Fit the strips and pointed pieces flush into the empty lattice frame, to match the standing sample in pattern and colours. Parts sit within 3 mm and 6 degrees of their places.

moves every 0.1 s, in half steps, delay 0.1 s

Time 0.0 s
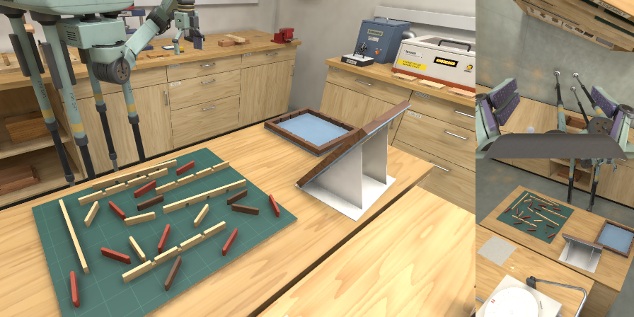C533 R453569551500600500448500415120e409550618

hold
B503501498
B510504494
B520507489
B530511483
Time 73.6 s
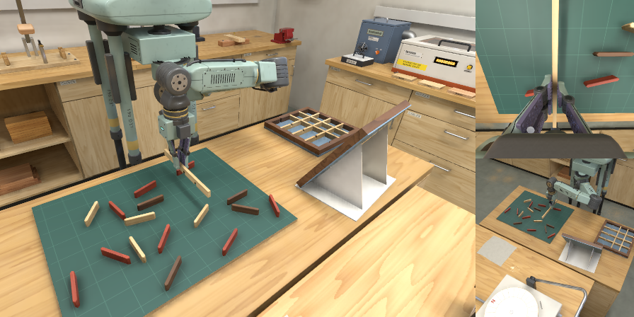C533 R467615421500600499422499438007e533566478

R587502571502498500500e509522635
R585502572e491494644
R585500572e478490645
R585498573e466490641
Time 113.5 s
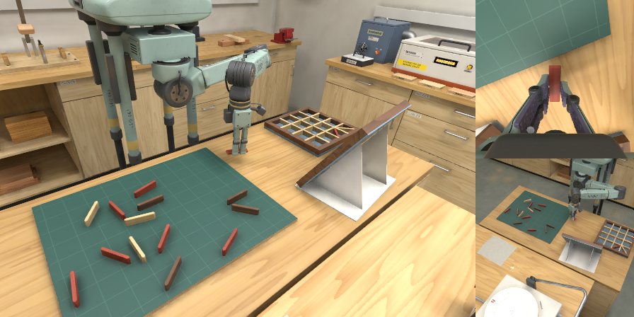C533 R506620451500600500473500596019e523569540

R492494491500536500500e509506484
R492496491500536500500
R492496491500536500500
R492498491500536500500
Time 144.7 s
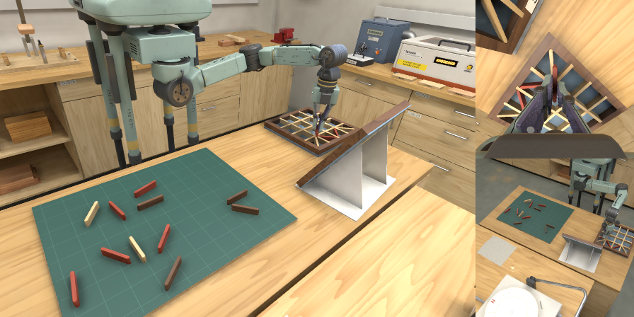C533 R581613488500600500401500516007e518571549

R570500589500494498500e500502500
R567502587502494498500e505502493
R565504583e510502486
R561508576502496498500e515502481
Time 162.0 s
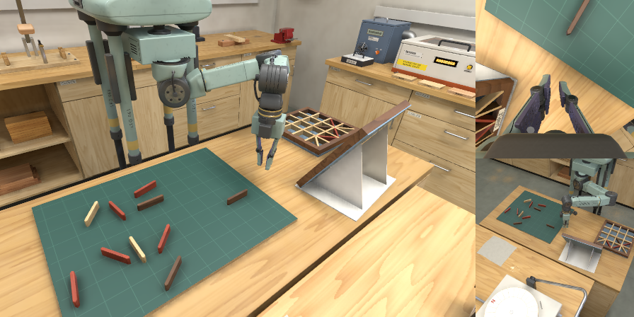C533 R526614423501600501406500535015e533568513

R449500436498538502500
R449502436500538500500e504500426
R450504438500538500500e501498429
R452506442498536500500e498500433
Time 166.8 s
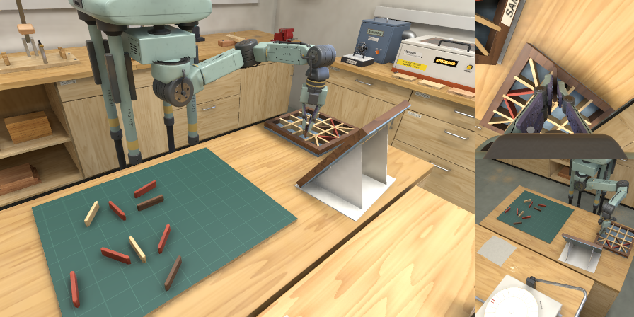C533 R571613486499600500402499520007e514568553

R557510575502484498500e492508512
R541516555502488498500e496510509
R527520534502492500500e499510504
R513514514
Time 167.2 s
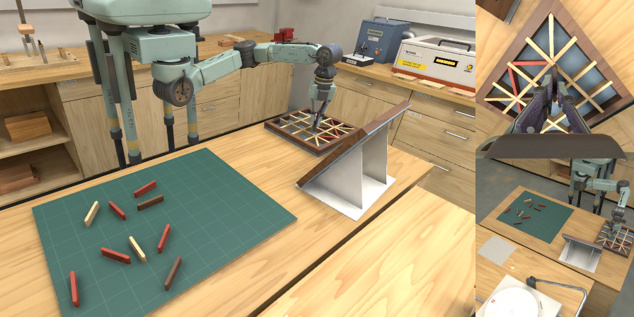C533 R581616500500600500400500510007e512569556

hold
R500500498500500498500
hold
hold
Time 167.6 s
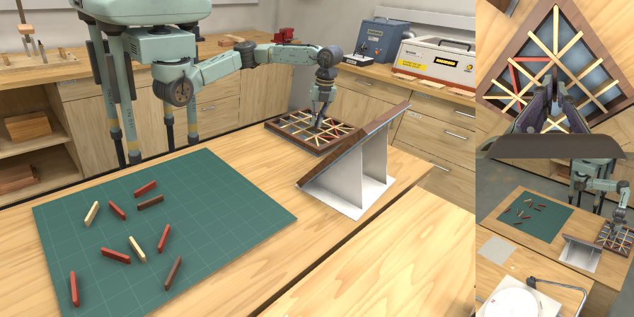C533 R582617501500600500400500509007e512570556

hold
R498504500
R498508500498500500500
R500510502
R500510502
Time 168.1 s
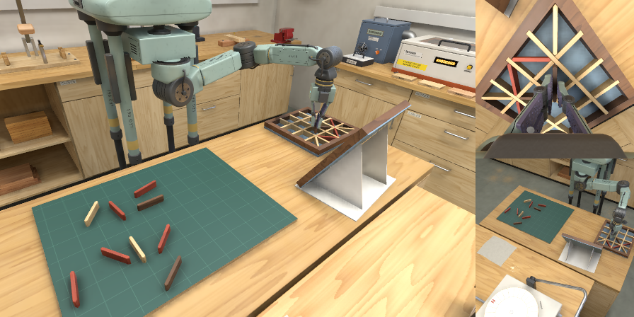C533 R582618501500600500400500509007e512571556

R500510500
R500510500
R500510500
R498510500
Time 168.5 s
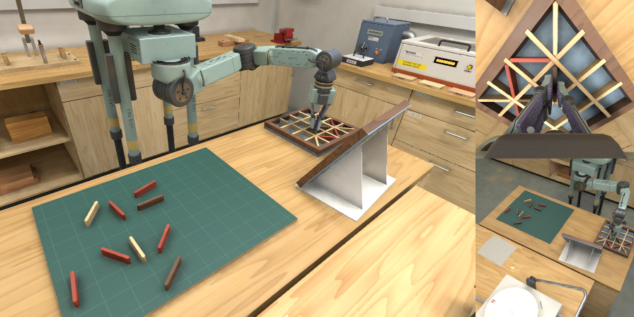C533 R582620501500600499400500509007e512572557

R498510500
R500510500
R500510500
R500510500
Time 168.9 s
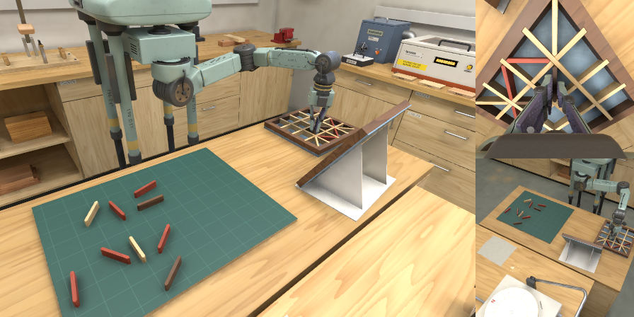C533 R582622501500600499400500509007e511574557

hold
hold
R500502500500500500510
R500502500500500500505
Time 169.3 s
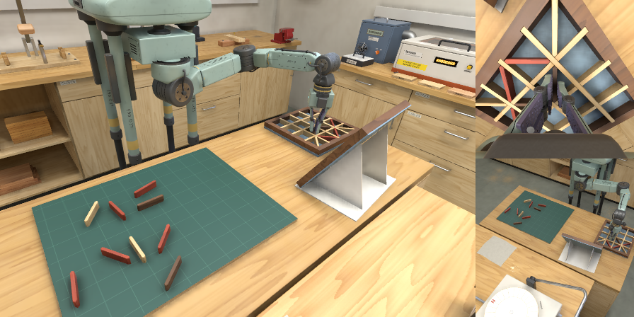C533 R582623501500600499400500509007e511574557

hold
hold
hold
R500500500
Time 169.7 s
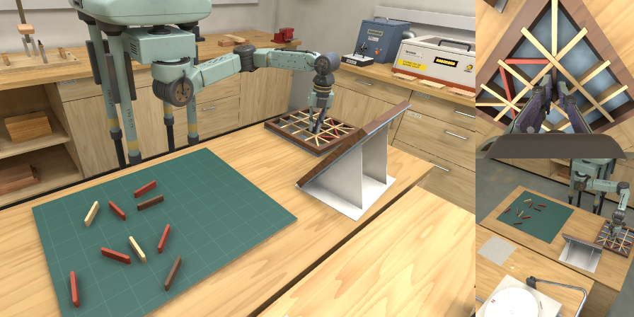C533 R582623501501600500400501509012e511574557

R500494500
R500486500
R498480498500500500503
R491472494500502500500e496478499
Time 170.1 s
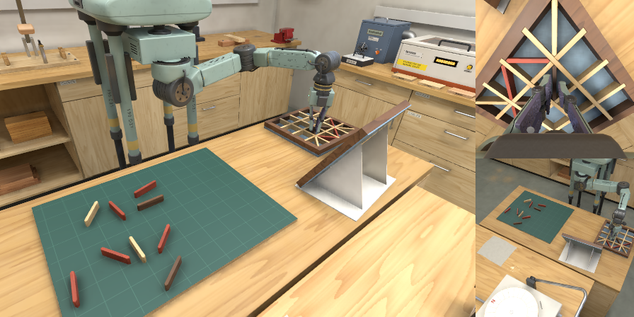C533 R582621501500600499400500509012e511574557

R479468484
R453470468500506500500
R428480453500508502500
R414490441500510502500e487486508
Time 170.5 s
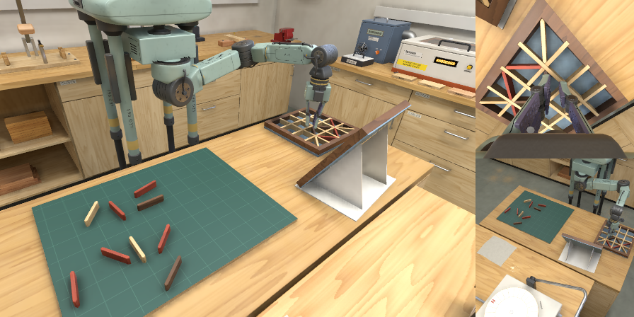C533 R575615496501600499401501512015e510570558

R407496438500510500500e491490506
R407498438500510500500e494492503
R409500436498510502500e500492498
R409500436498512502500e506488489
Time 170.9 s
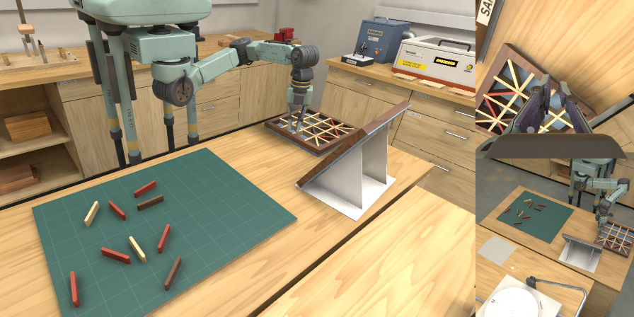C533 R556614483501600500402501519015e508568559

R407502436500512502500e512490486
R407500438500510502500e515488481
R407500436498510502500e519486472
R406500434498510502500e524486467
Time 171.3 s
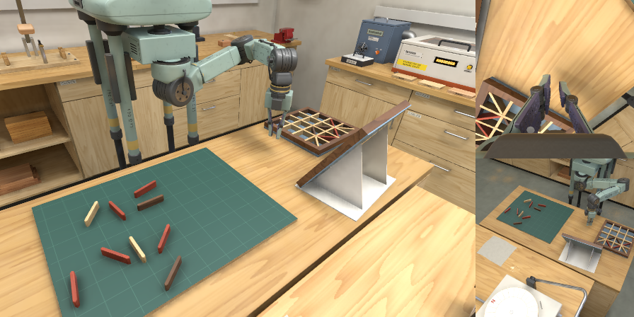C533 R536614470501600500404501526015e510565556

R406500434500510502500e529480458
R409500436500510502500e531476449
R407500436498512502500e530474445
R407500438498512502500e532474435
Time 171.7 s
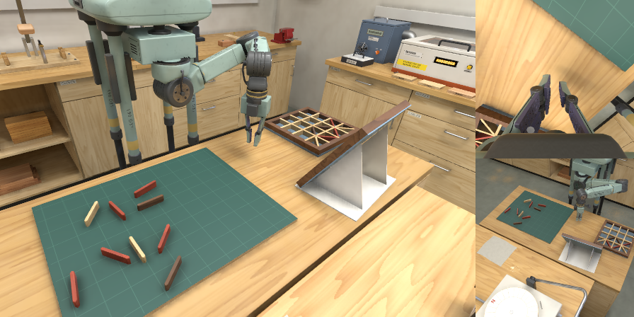C533 R517614456501600500406501533015e515560547

R405500437500510500500e538478422
R409500436500510500500e548500408
R409500436498510502500e544502398
R409500436498510502500e540504389
